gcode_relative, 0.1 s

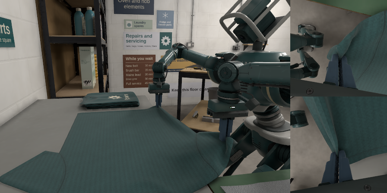R 412 -238 836, 0 -1 -100, 100 1 0, 4. L 313 267 873, -1 -1 -100, 100 -1 -1, 4. Base. Camera 658 800 1153, -16 -96 -24, -99 16 0

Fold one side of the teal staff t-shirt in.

T1 G91 G1 X1.1 Y0.4 Z1.0 A0.0 B0.0 C0.0 S0.0
T2 G91 G1 X2.1 Y0.1 Z3.5 A0.0 B0.0 C0.0 S6.2
